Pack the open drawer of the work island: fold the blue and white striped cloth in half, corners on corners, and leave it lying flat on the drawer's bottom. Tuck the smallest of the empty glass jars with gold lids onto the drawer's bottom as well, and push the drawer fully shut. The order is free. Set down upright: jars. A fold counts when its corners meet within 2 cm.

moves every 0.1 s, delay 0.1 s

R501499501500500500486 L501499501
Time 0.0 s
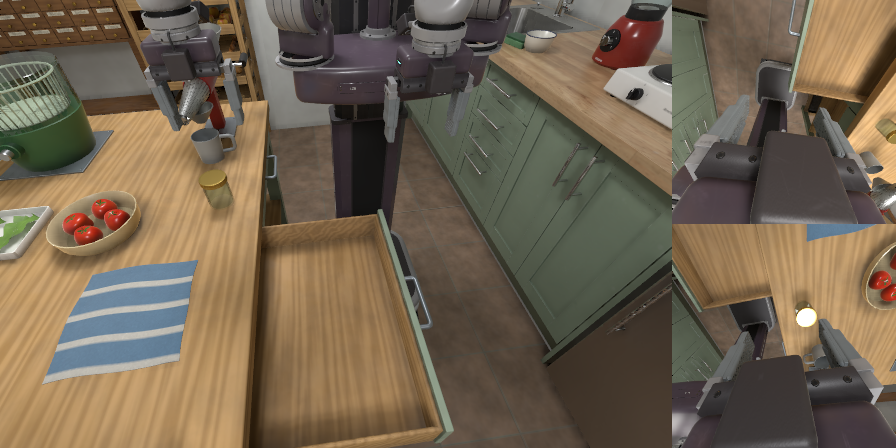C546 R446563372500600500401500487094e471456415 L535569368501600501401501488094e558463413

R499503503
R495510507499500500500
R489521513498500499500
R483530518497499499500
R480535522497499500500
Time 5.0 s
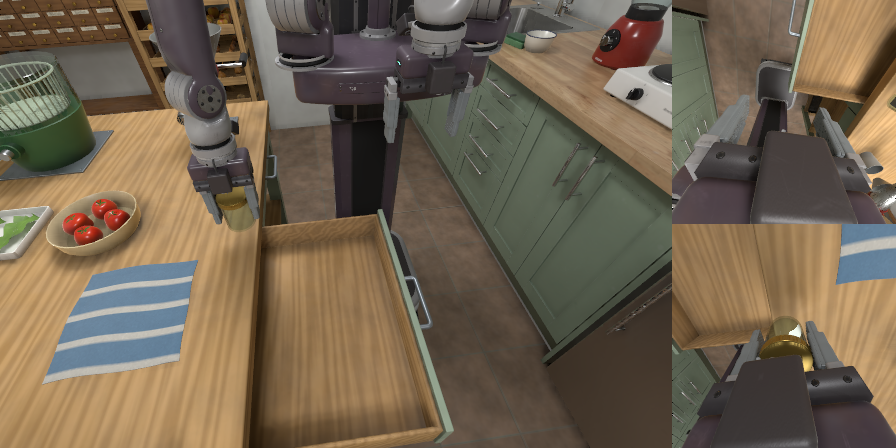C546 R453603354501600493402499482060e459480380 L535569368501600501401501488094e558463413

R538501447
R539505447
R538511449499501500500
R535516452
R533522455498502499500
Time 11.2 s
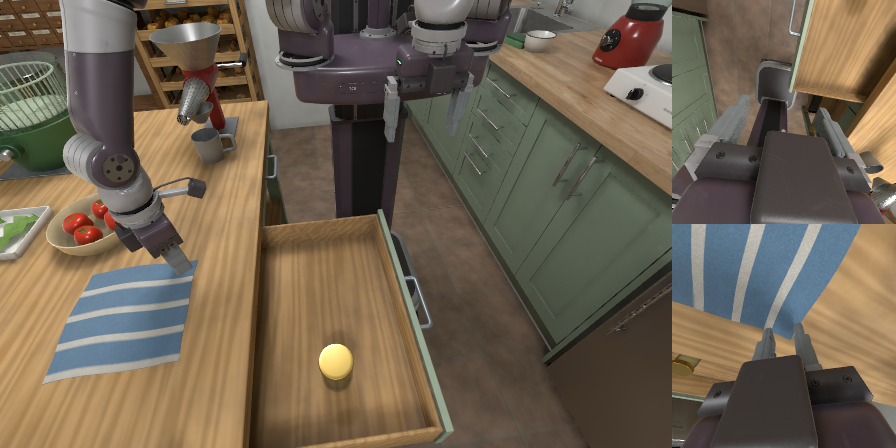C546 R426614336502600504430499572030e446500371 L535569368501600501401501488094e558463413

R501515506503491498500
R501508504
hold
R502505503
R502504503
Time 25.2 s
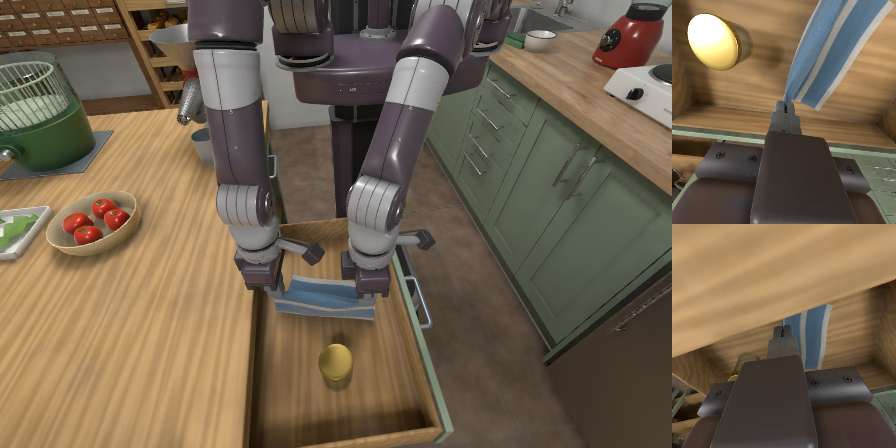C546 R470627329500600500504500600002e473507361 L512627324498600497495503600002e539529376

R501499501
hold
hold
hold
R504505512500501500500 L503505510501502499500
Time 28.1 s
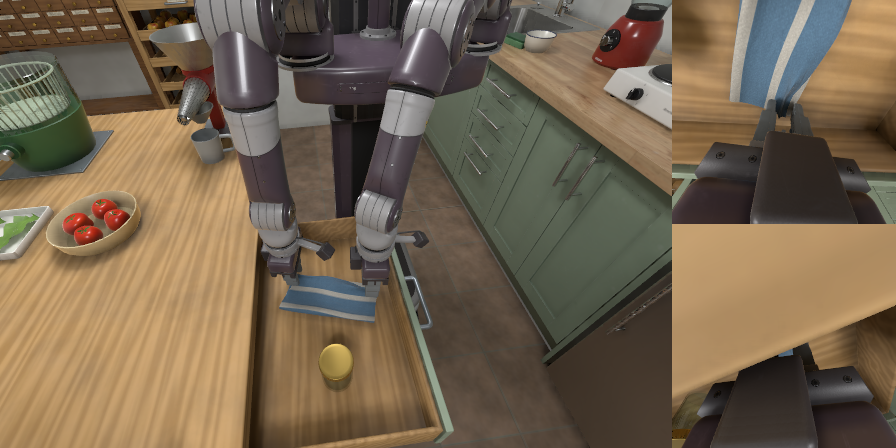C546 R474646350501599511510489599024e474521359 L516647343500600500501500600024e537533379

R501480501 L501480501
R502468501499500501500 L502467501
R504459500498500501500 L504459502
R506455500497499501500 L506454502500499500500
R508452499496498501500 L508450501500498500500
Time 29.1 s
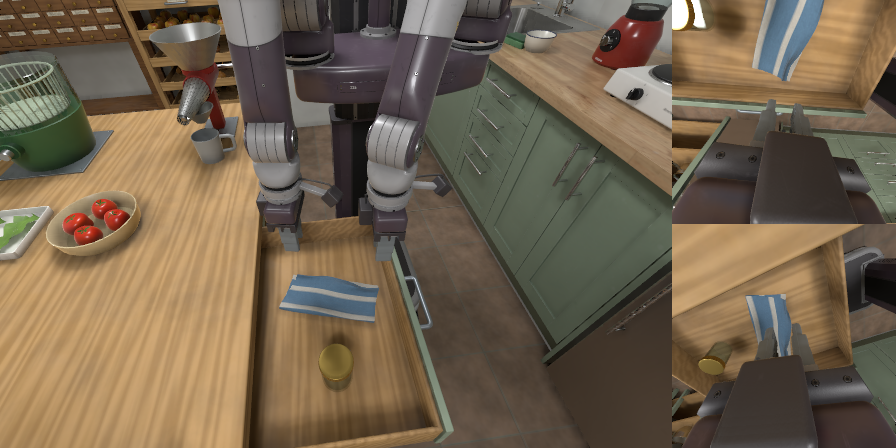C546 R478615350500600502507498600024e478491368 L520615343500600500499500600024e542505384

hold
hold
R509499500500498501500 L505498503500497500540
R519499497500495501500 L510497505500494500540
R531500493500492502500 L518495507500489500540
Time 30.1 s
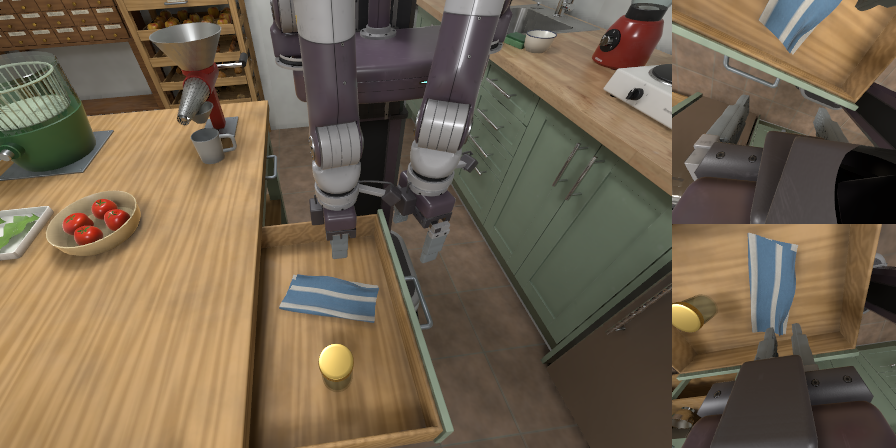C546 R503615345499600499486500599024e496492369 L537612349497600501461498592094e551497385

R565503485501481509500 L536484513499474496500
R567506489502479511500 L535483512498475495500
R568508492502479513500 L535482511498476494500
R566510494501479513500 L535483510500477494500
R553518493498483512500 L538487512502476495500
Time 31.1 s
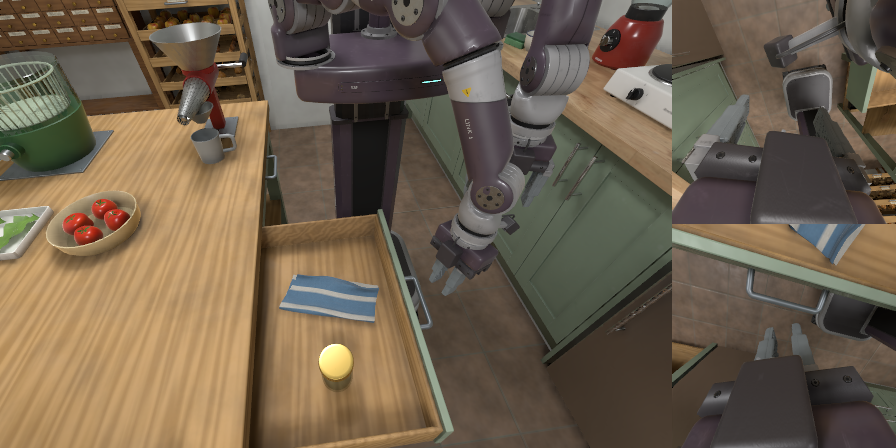C546 R551634335484598491446499584024e531521373 L577601365499600500402499520094e576481394

R494524500 L538490514500474499500
R488513500498500502500 L535491513500476499500
R484505499498500502500 L526493509501482499500
R481502499498500502500 L517495506501488499500
R474500498498500502500 L510496504500493499500
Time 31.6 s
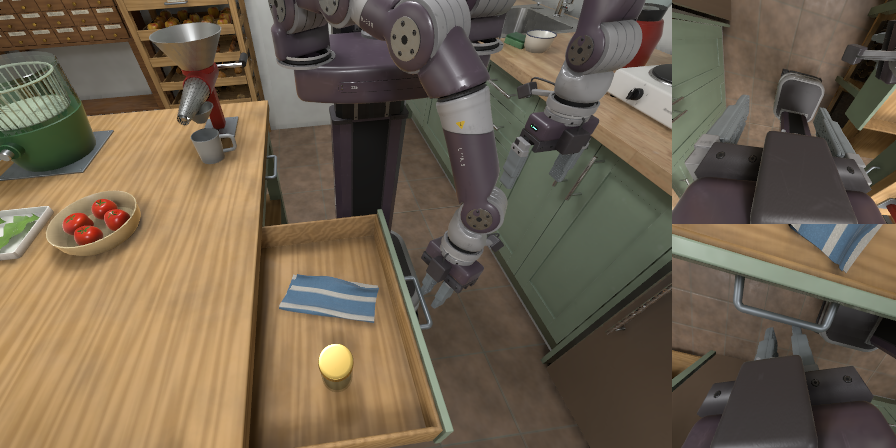C546 R546643334480597488446500584024e532531373 L594597371499600500402499481094e587476400

R466500498498500502500 L507497503500495499500
R458499497498500502500 L503498502
R454499497498500503500
R452499497498500503500
R452498497498500504500
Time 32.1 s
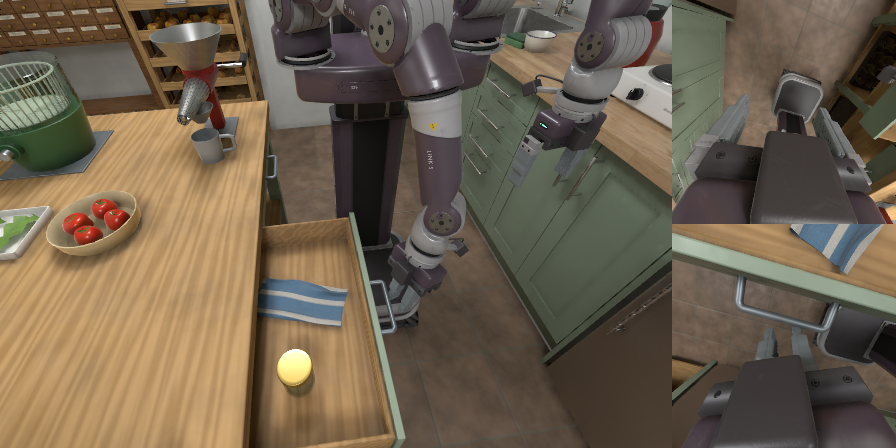C546 R527643331477596484446501584024e524527369 L596596372500600500403500475094e588476402

R453498497498500504500
R453498497498500504500
R454498497498500505500e476498491 Le500500500
R454498498499500505500
R458498498498500506500
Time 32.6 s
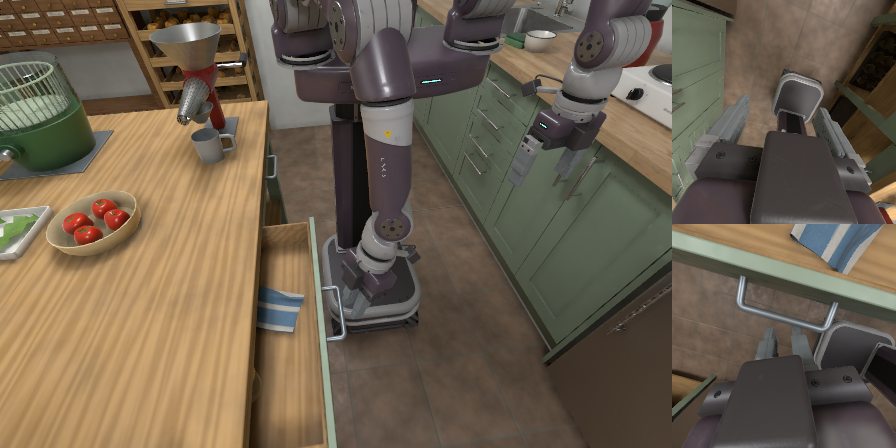C546 R504643328471593480445501584024e511525365 L596596372500600500403500475094e588476402

R462498498496500507500
R464498498495500508500
R465498498496501508500 L500499501
R469497499497501507500
R474497499497500506500
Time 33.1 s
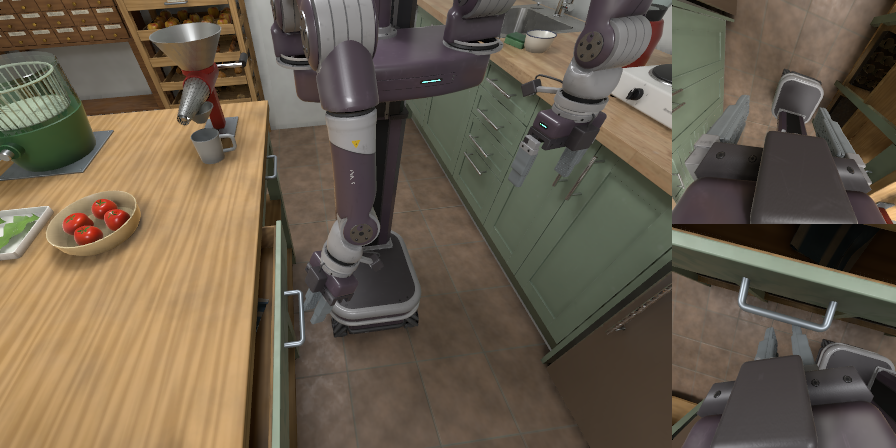C546 R484643325460588474446500584024e501527364 L596596372500600500403500475094e588476402

R478497500498500505500
R479497500498500504500
R480497500498500504500
R482497500498500504500
R490499501
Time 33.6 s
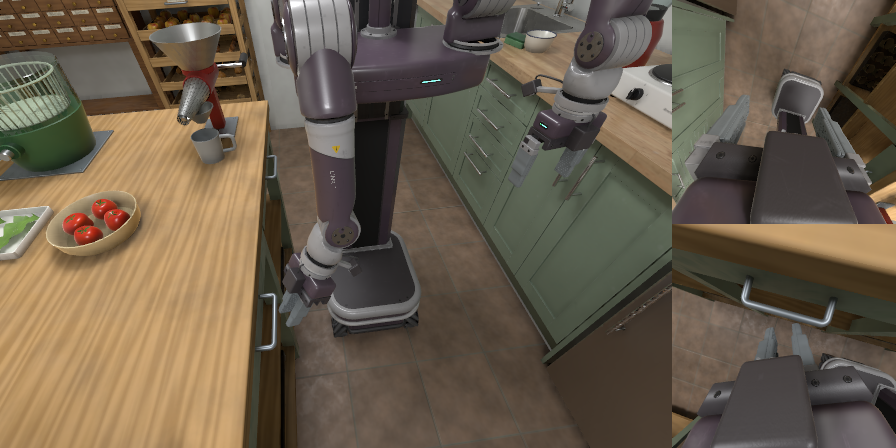C546 R474643324455584470446501584024e495529364 L596596372500600500403500475094e588476402

hold
hold
L500499501
R500499501
hold
R499499501 L499499501
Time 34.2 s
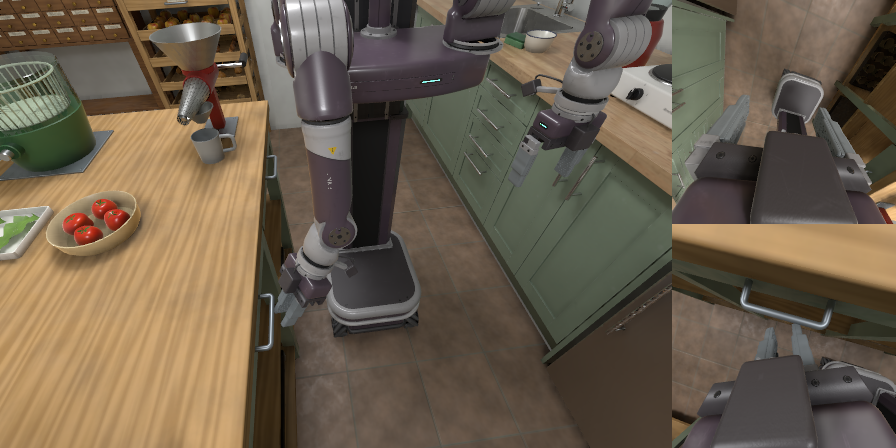C546 R471643324453583470446500584024e494530364 L596596372500600500403500475094e588476402

L498499501
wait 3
R499499501
R497499501
R495499501
R493499500
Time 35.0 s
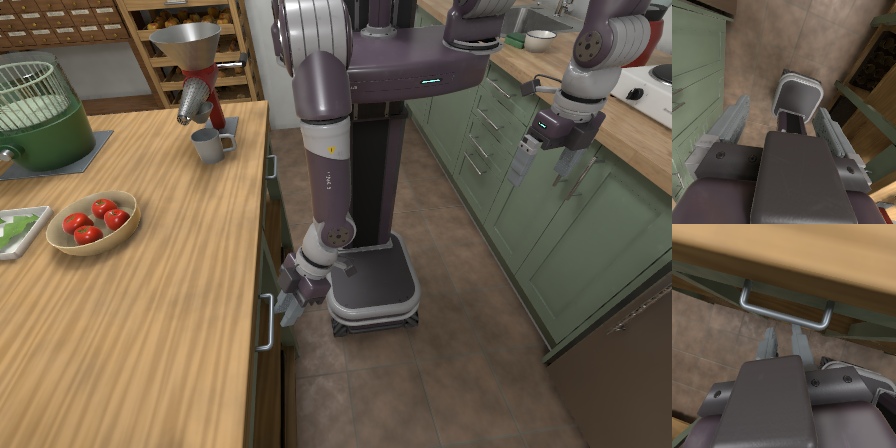C546 R471643324453583470446500584023e494530364 L596596372500600500403500475094e588476402

R499499501500500500500
hold
R499499501500500501500
hold
hold
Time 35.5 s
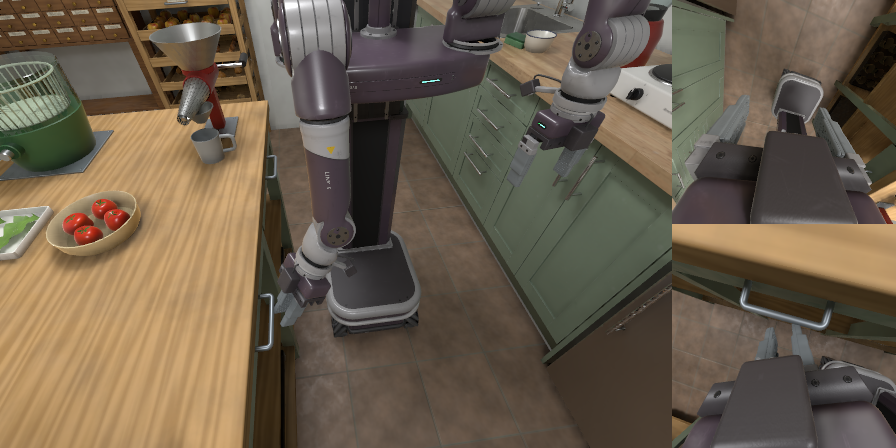C546 R471643324453583470446500584024e494530364 L596596372500600500403500475094e588476402

hold
R506495502499500500540
R516491502498499499540
R527486503497499498540
R535482504496499497531
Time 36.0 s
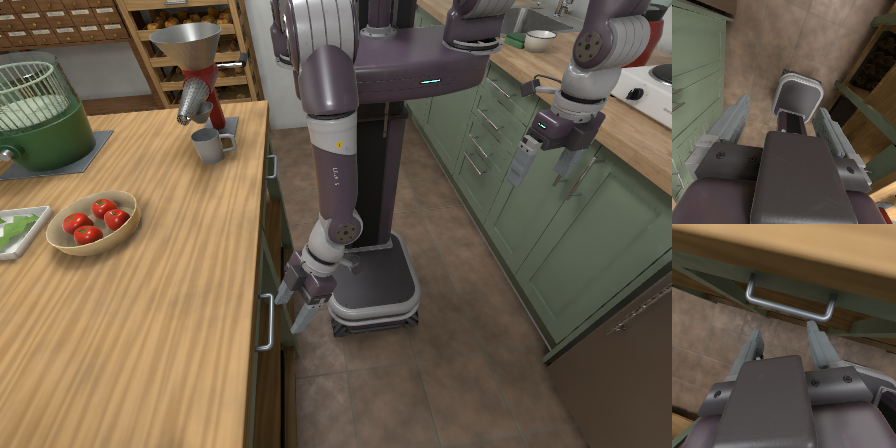C546 R476641324454583468445502584064e496528365 L596596372500600500403500475094e588476402

R538481504495498497500e522484514
R536482502496498497500e519487517
R527486502497499498500e513492516
R518491502498499498500e507495512 Le500501501
R508495501e503498506
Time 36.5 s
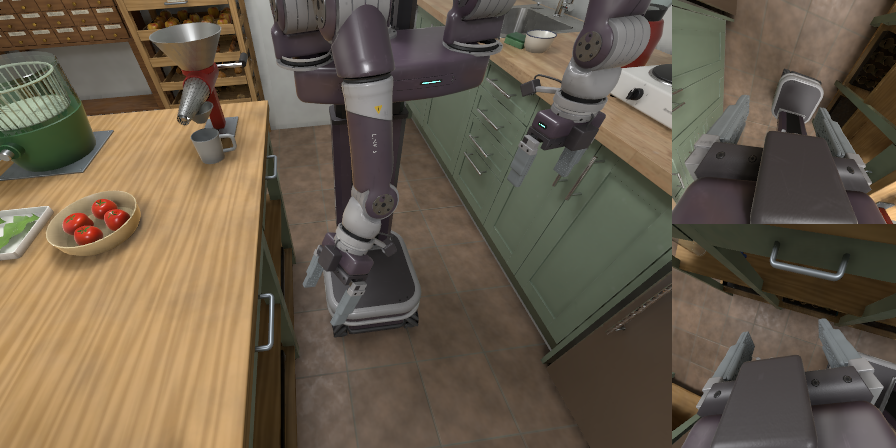C546 R492633326459583461444510582094e506521373 L596596372500600500403500475094e588476402

Re501499501
R500500501
hold
hold
hold
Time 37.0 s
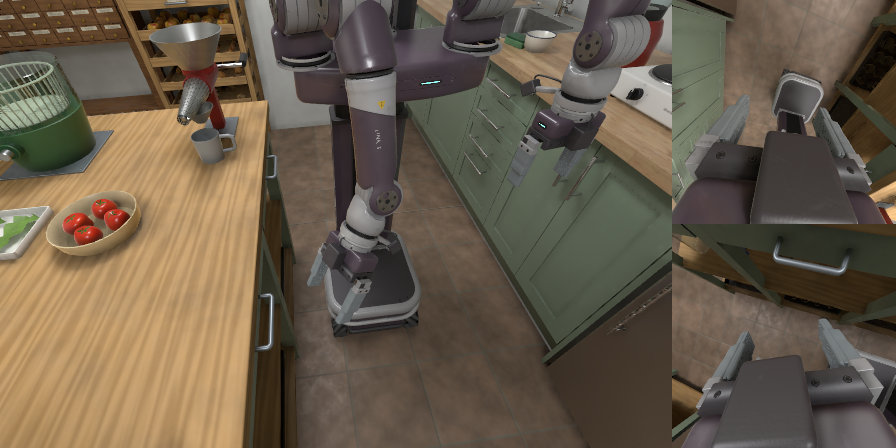C546 R494632326460583461443511581094e507521374 L596596372500600500403500475094e588476402

hold
hold
hold
hold
hold
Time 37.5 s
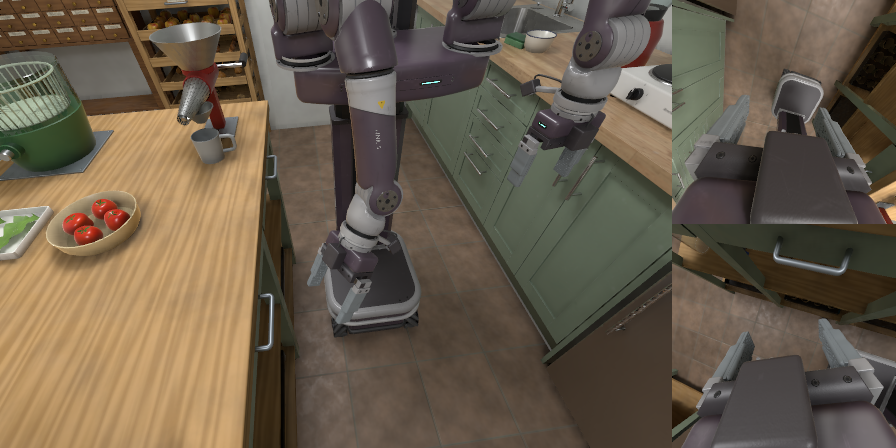C546 R494632326460583461443511581094e507520374 L596596372500600500403500475094e588476402

hold
hold
hold
hold
hold
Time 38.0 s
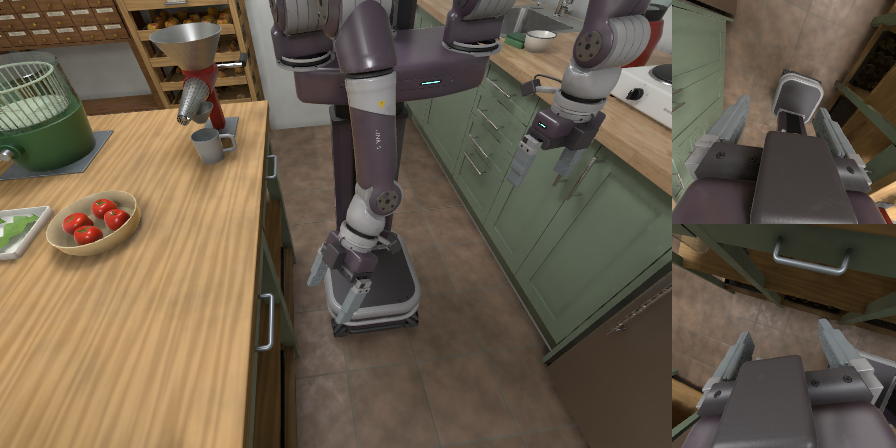C546 R494632326460583461443511581094e507520374 L596596372500600500403500475094e588476402

done
